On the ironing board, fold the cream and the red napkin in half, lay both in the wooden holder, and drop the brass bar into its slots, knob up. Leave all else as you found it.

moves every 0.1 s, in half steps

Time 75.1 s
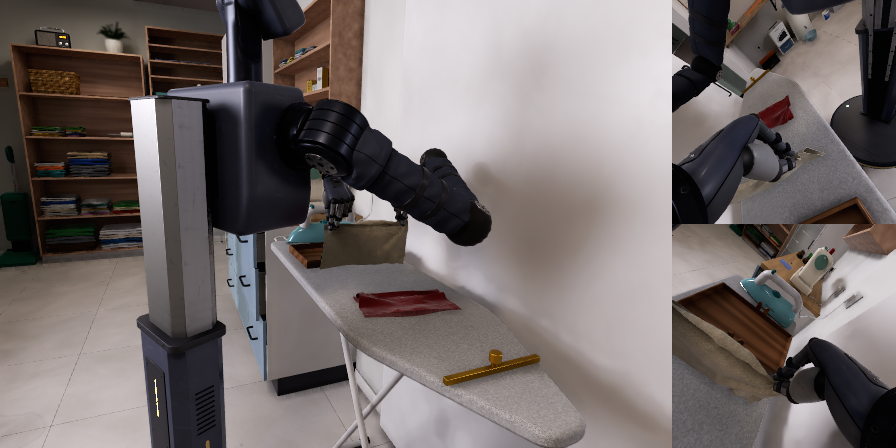C512 R554557546497600507460493591000t516539625i523549625m508550626r490543556l478542551e571538447 L502557523497600507460492591000t517463625i522449626m508452625r490457556l478458551e428513581

R501442532507500503500 L501442528505500504500
R501464521504500502500 L502464518504498502500
R501484509 L501484509
R501496502 L499494503
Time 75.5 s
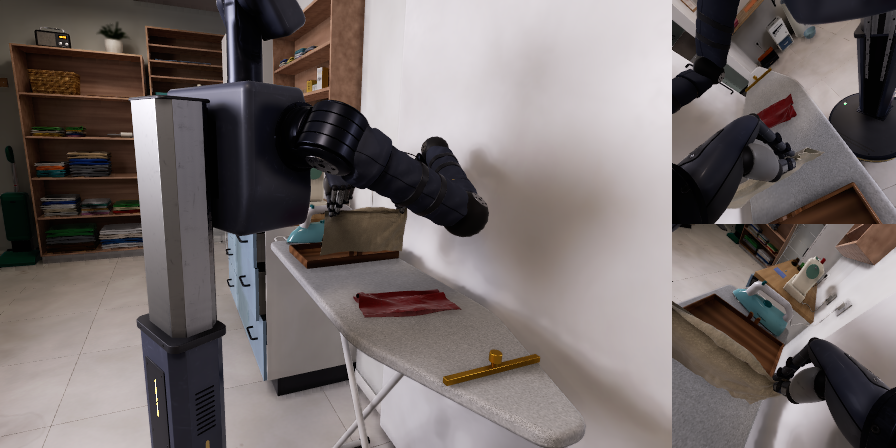C512 R554550550495599509460490591000t516539625i523549625m508550626r490543556l478542551e571535452 L502550527496599510460490591000t517463625i522449626m508452625r490457556l478458551e428508582

hold
hold
hold
hold
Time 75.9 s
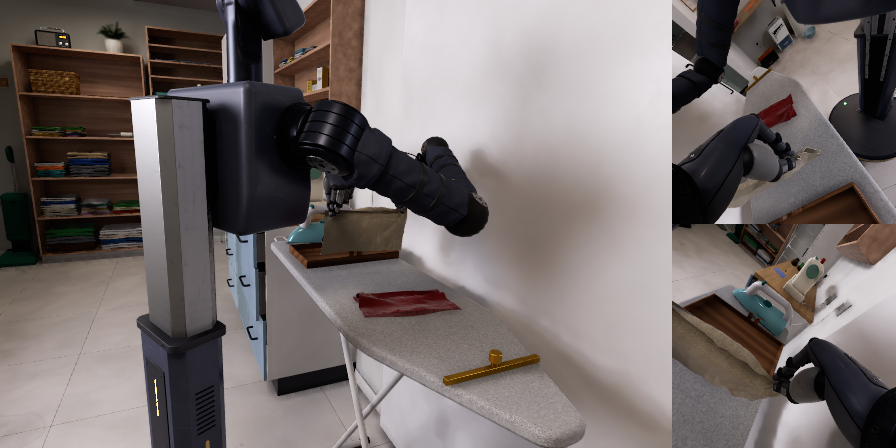C512 R554550550495599509460490591000t516539625i523549625m508550626r490543556l478542551e571535452 L502550527496599510460490591000t517463625i522449626m508452625r490457556l478458551e428508582

hold
hold
hold
hold
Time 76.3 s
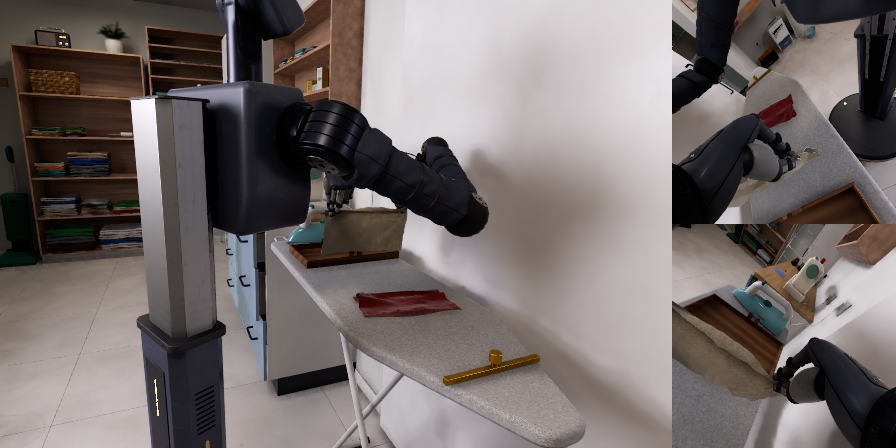C512 R554550550495599509460490591000t516539625i523549625m508550626r490543556l478542551e571535452 L502550527496599510460490591000t517463625i522449626m508452625r490457556l478458551e428508582

hold
hold
hold
hold
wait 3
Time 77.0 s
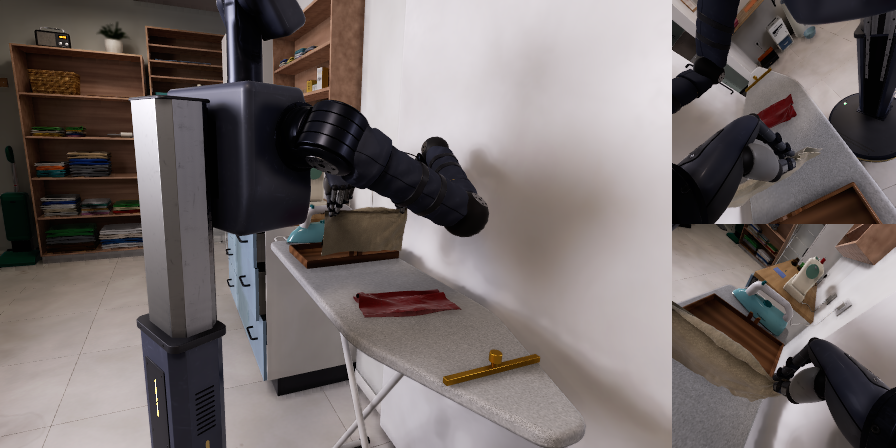C512 R554550550495599509460490591000t516539625i523549625m508550626r490543556l478542551e571535452 L502550527496599510460490591000t517463625i522449626m508452625r490457556l478458551e428508582

R494496513502500499500 L494496513501500502500
R488492529503500501500 L488494529504500502500
R478490552507500503500 L476490553507500503500
R469488574509500504500 L468488572509500504500
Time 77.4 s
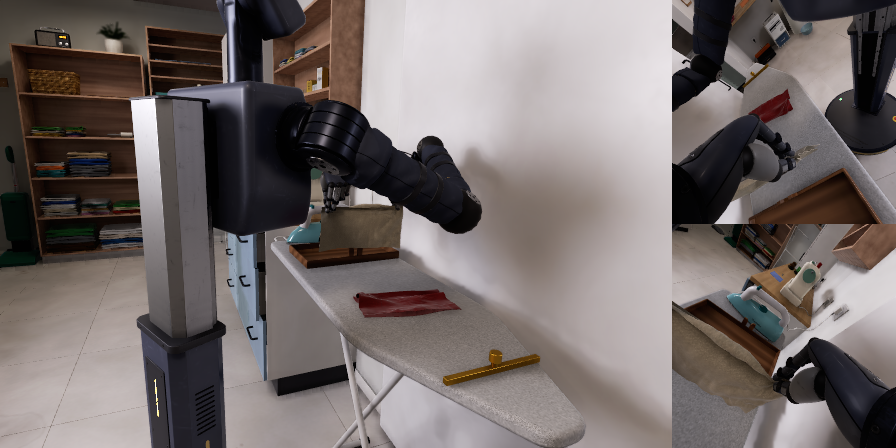C512 R551549559494599513460486591000t516539625i523549625m508550626r490543556l478542551e569534457 L498549536494599513460486590000t517463625i522449626m508452625r490457556l478458551e424507582

R463490587512500504500 L463490587512500504500
R461494593518500505500 L461494593516500507500e450478503
R461500593520500506500 L461500593520500509500t501476491e456476502
R464504589521500508500 L462504590521500511500
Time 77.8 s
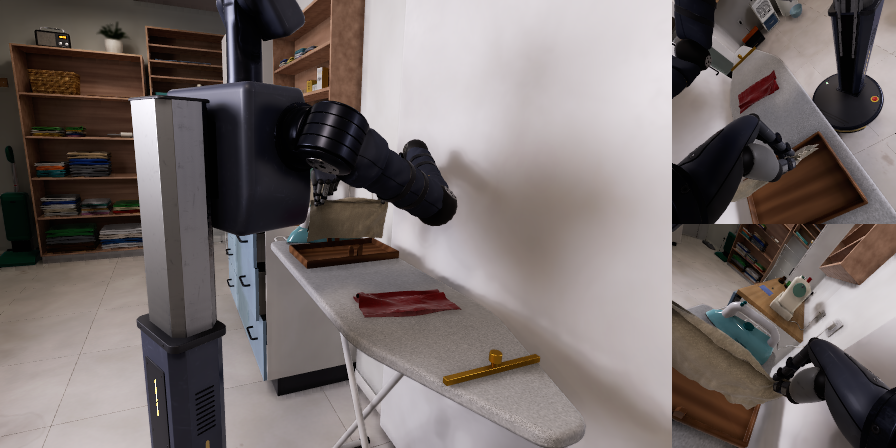C512 R541548579489596525461473588000t516539625i523549625m508550626r490543556l478542551e561534471 L489548556489596525461473588000t517463625i522449626m508452626r490457556l478458551e413503583

R466510585521500508500 L464510586520500509500
R467516582519502507500 L466516581520500509500
R469522574518502505500 L469522574517500508500
R474528564518500505500e465496534 L474526564516500507500
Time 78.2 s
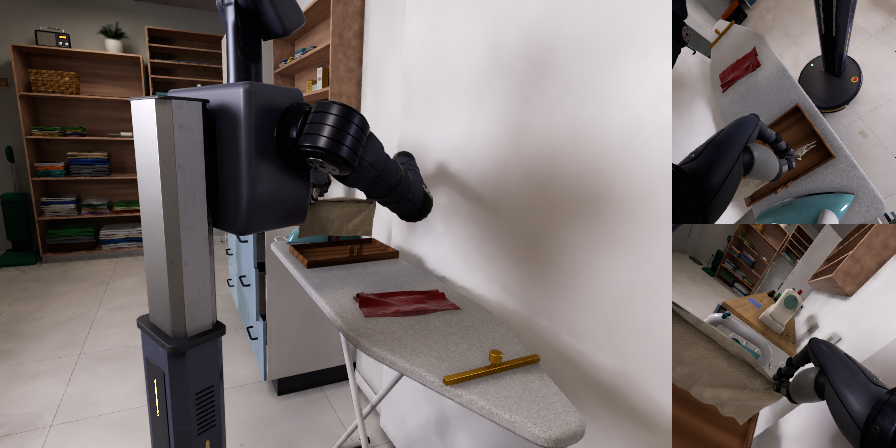C512 R534551595484592536463461584000t516539625i523549625m508549626r490543556l478542551e550535482 L482551572484592536463460584000t517463625i522449626m508452626r490457556l478458551e407502582

R481536545512500504500e479492523 L479534546512500504500
R489538528508500502500e487494513 L488540526508500502500
R500540504506500501500e500508496 L499540503
R510540482e511520479 L508538483
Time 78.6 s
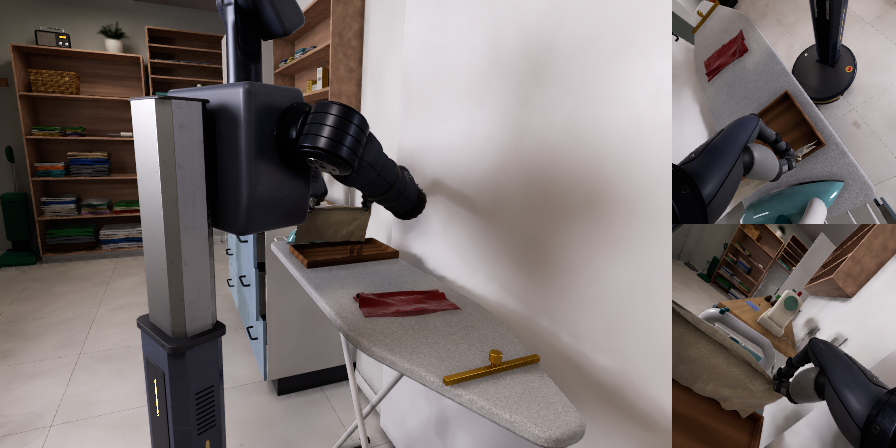C512 R532560602482589542464454581000t516539625i523549625m508549626r490543556l478542551e547534485 L479560578482589542464454581000t517463625i522449626m508452626r490457556l478458551e404504581

R518540461497500499500 L516540462498500501500
R520540449494500499500 L521540447494500499500
R523544446493500497500 L523544443493500497500
R523548446491500496500 L523546446492500495500
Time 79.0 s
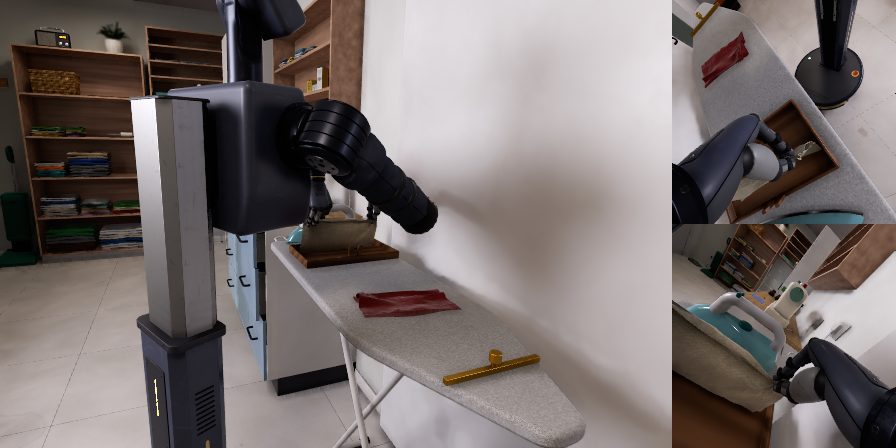C512 R536568593483590539463457583000t516539625i523549625m508549626r490543556l478542551e552540476 L483568569482590539464457583000t517463625i522449626m508452626r490457556l478458551e409509582

R520552449488500496500 L520550449490500495500
R518554453488500496500 L518554453487500494500e512526497
R516554462490500495500 L515554460487500494500e510524496
R513550468491500496500 L513552468490500495500
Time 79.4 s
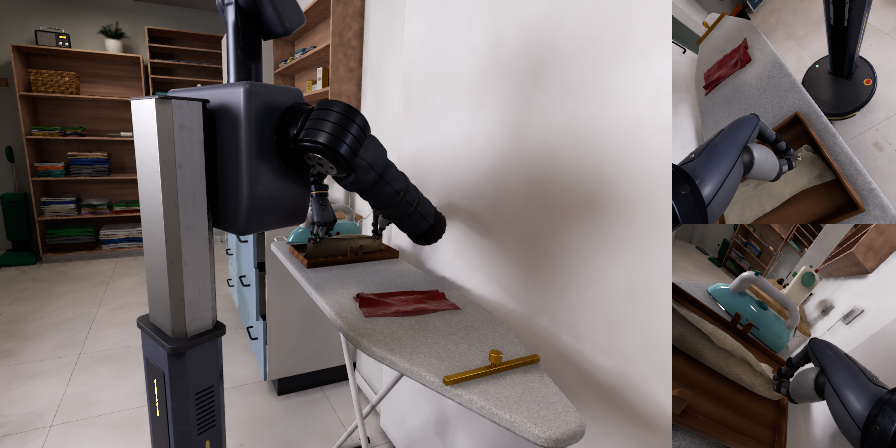C512 R540580582486594532462465586000t516539625i523549625m508549626r490543556l478542551e555545468 L488580559486594531462466586000t517463625i522449626m508452626r490457556l478458551e413515581

R509544477492500498500 L508546476492500495500
R507538484493500497500 L505538482493500497500
R504526491 L503526489
R503516493497500499500 L501516494
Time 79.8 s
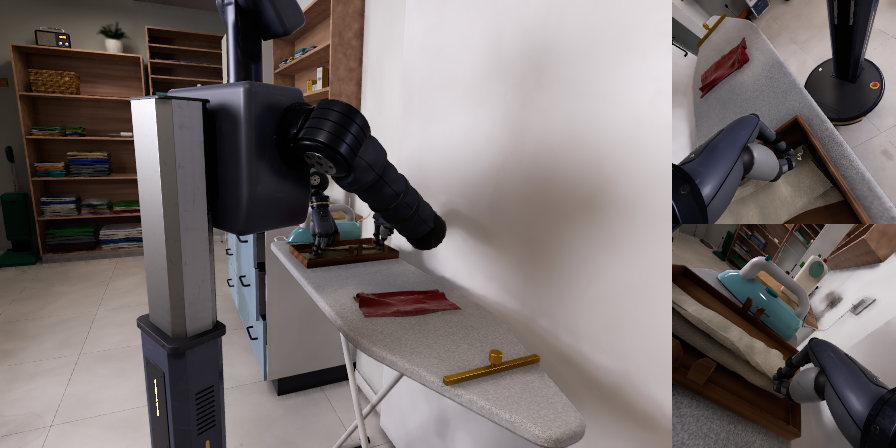C512 R542589578488595527462470587000t516539625i523549625m508549626r490543556l478542551e554547466 L490589555488595527462470587000t517463625i522449626m508452626r490457556l478458551e414520580

R502506496 L501506497499500498500
hold
hold
hold
Rt501521492i498490496m497492495r500499501l500499501 Lt500479492i499510496m498508495r500500501
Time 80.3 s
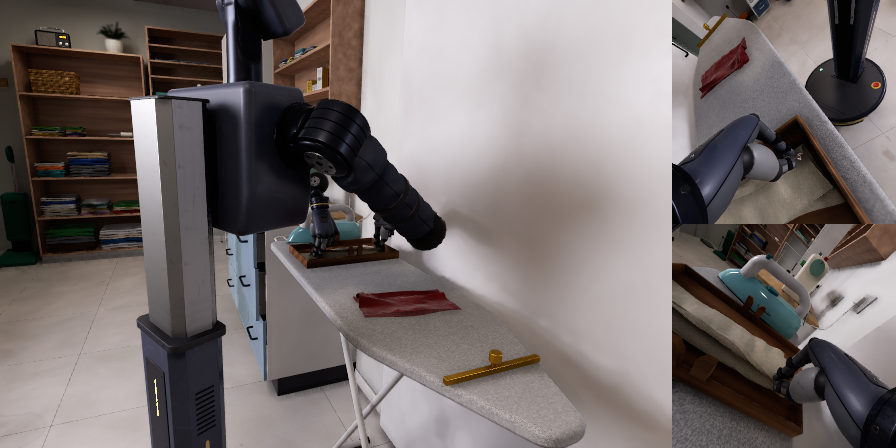C512 R542589578488596526462471588000t516539625i523549625m508549626r490543556l478542551e554547466 L490589555488596527461471587000t517463625i522449626m508452626r490457556l478458551e414520580

R500496500t500509496i500500499m498502498r500498503l501498502 L502498499t499491496i501498500m499498498r500500503l500500502
Rt500494499i501512501m499512500r500499505l501499505 L501496497t498504499i501490500m499487500r500502507l501503505
R502494499t500489499i500513500m500515500r500498506l501498505 L501492497t498509499i500490499m499485500r500503508l501502504
R505484492499500498500t500487500i500517500m500516501r500499504 L503484493t498513500i500485499m499483500r500502506l500501503
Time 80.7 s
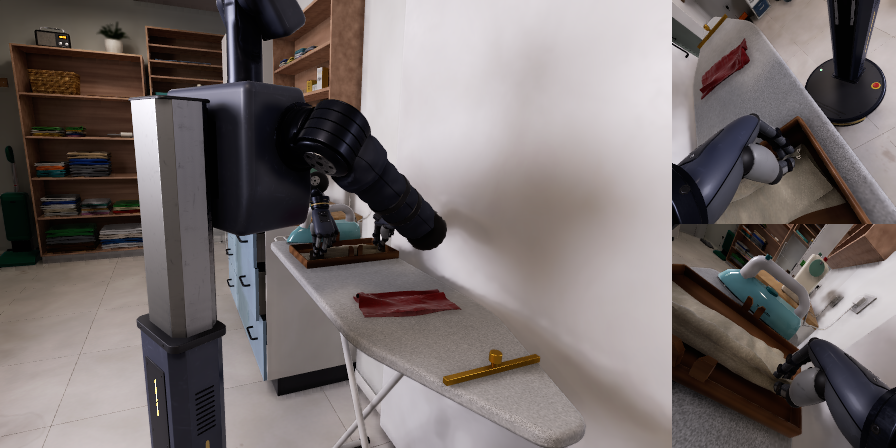C512 R542589578488596527462471588007t515535624i524556626m507559625r490542561l479540555e555547466 L490589554488596527461471588008t516465624i523442626m507442625r490459562l479460555e414520580

R507472484t500492500i500511499m500508500r500500502l500500502 L506474487497500499500t499508500i500491500m499491500r500501503l500500502
R510462475492500495500i500505500m500502500r500500502l500500502 L510460475491500496500m499497500r500500502
R514450465485500495500r500500502 L514450465487500494500l500500502
R518440453480500494500r500500502l501499502 L518440453481500493500i500501500l500500502
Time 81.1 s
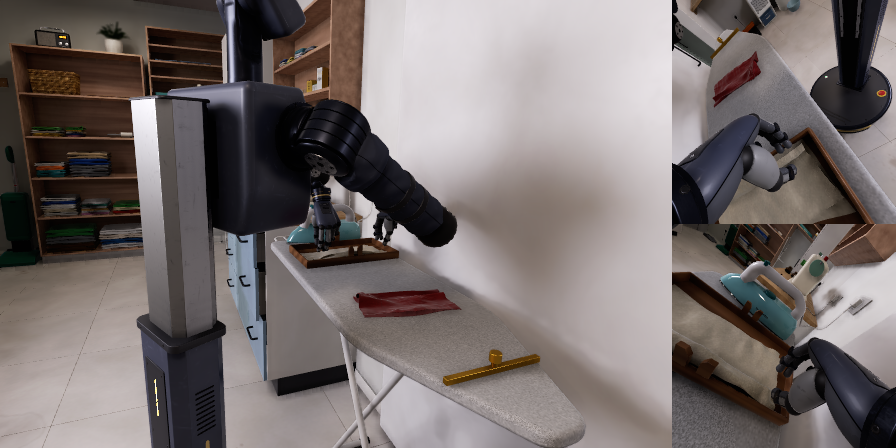C512 R544582574491597523461475589024t515528624i524566625m507567625r490541563l478540558e560543463 L492582550490597522461476589024t515473624i523433625m506434625r490460565l478460557e414518580

R521436444477500491500r500500502e546450478 L523436443477500491500t500499500
R526438436477500491500 L526438436477500491500
R528444435479500492500r500499501l500500501 L527446434479500492500
R521458447482498495500 L521460447484500493500l501501501e522496501
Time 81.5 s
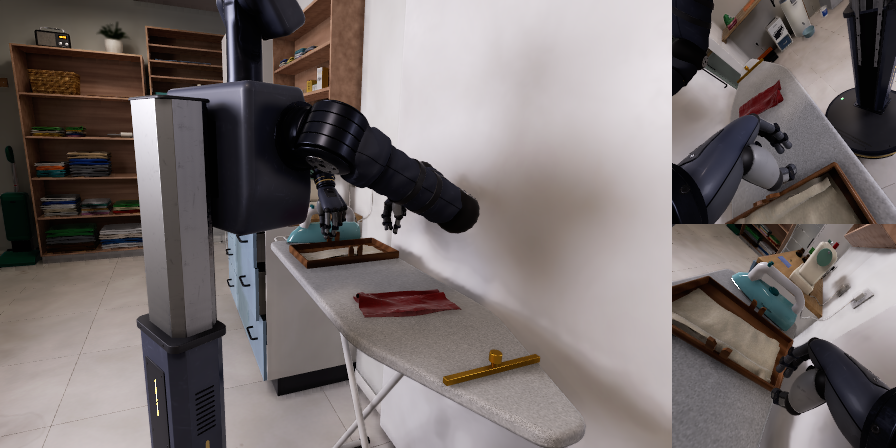C512 R551567559498600505460494592024t515527624i524566626m507566625r490541566l479539559e569534457 L498567535498600505460494591023t515472624i523434625m506434625r490460566l478460559e418518581

R515472464488498496500 L514474465488500496500
R507488484 L508486486
R501496497 L502496496
R498500501498500501500
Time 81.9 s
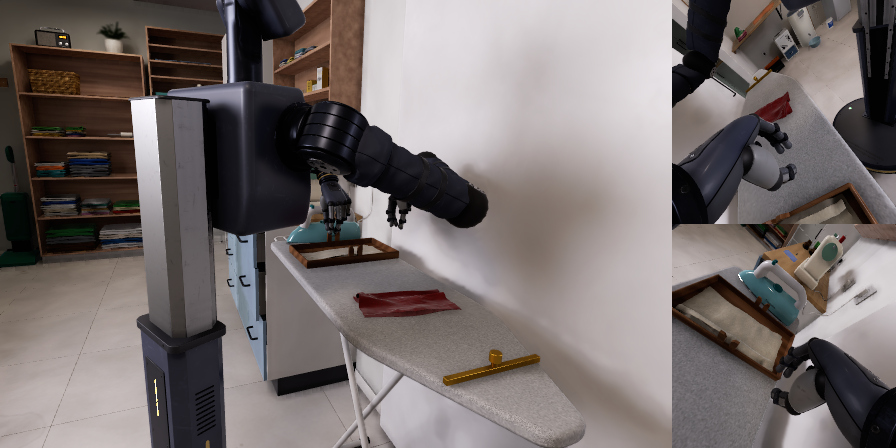C512 R553564554500600500459500591024t515527624i524566626m507566625r490540566l479539560e572531455 L500563531500600500460500592023t515472624i523434625m506434625r490460566l479461560e420517581

R500500500
hold
hold
R503504486t500496500i500504500m500505500 L504504491t500505500i500495500m500495500
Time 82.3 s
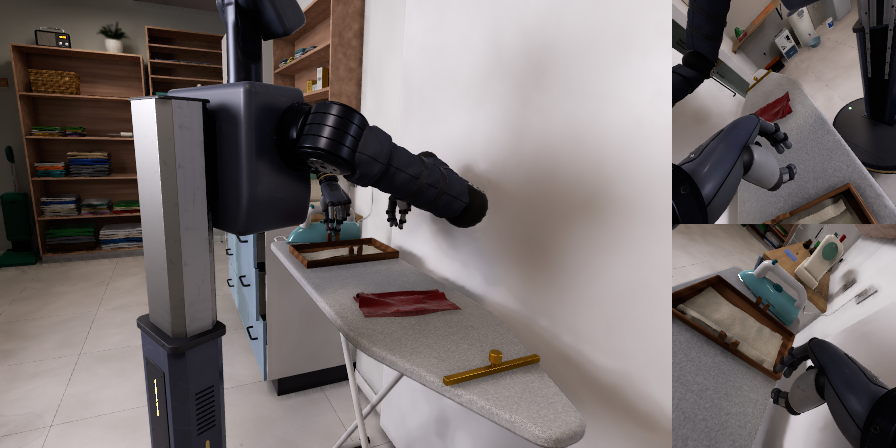C512 R553564554500600500460500591024t515527624i524566626m507566625r490540566l479539560e572531456 L500564530500600500460500592023t515472624i523434625m506434625r490460566l479461560e420517581

R505508471500502500500t500489500i500511500m500511500 L509508477500502500500t500511500i500489500m500489500
R512512448500506500500t500490500 L518514458500506500500
R519518429500508500500 L528518442500508500500
R523524412500508500500 L532522430500508500500
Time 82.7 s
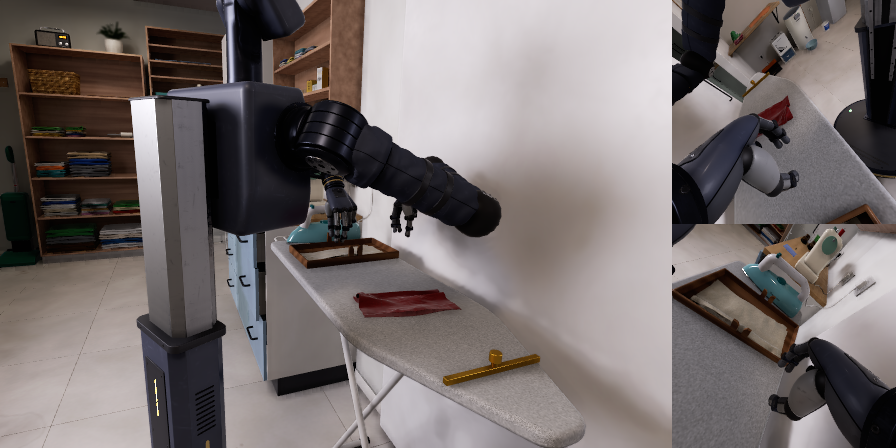C512 R556567541500600500464500593044t515517624i524577626m507576625r490540566l479539560e574533445 L505567521500600500464500593044t515482624i523424625m506423625r490460566l479461560e427520580

R523524405500508500500 L533524425500508500500
R522524403500508500500 L532524423500508500500e571516477
R523526405500508500500 L533524425502508499500e573514473
R521526406498510501500 L533524425501508497500e570518468
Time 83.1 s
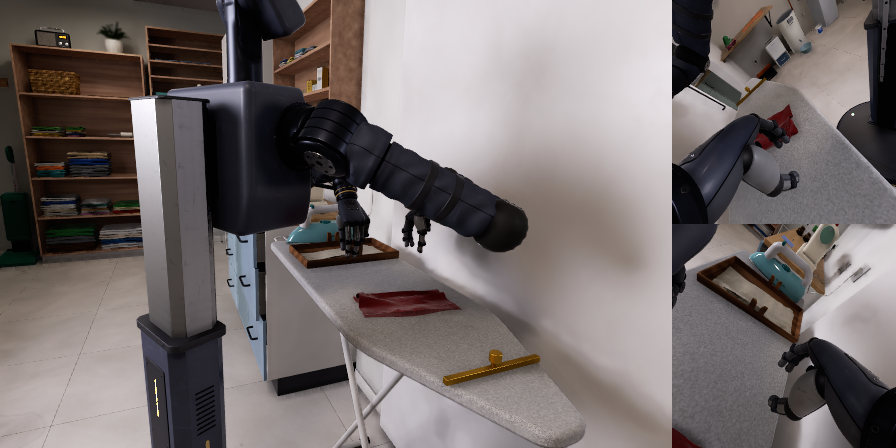C512 R562573520501600500470500595045t515517624i524577626m507577625r490540566l479539560e577534422 L513573504500600501470499595045t515483624i523423625m506423625r490460566l479461560e443524575

R521528409498508501500 L533528425499510498500e565522464
R519532417500506500500 L529532434500508500500
R516540428500506500500 L524538445500506500500
R513544445 L518544458
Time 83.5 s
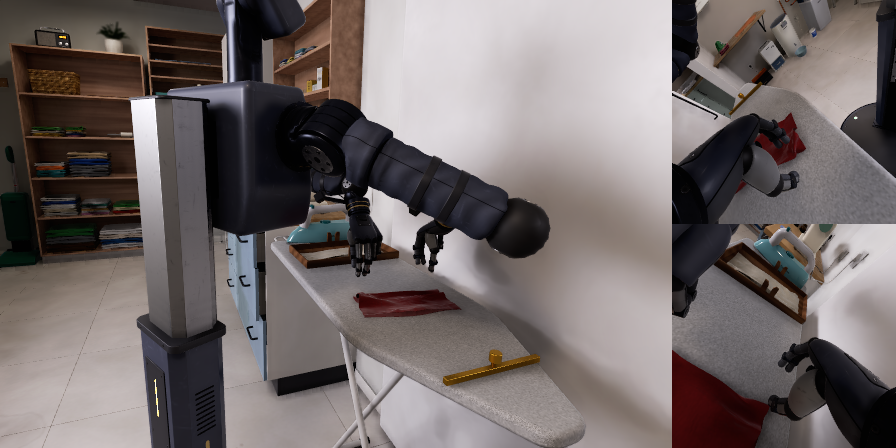C512 R566579504500600500475500597045t515517624i524577626m507577625r490540566l479539560e575530402 L519579491499600500475499597045t515483624i523423625m506423625r490460566l479461560e456529567

R509544461498502501500 L514544470499502498500
R506536475 L509536480
R505524485500502500500 L505522490
R503510493 L501512494
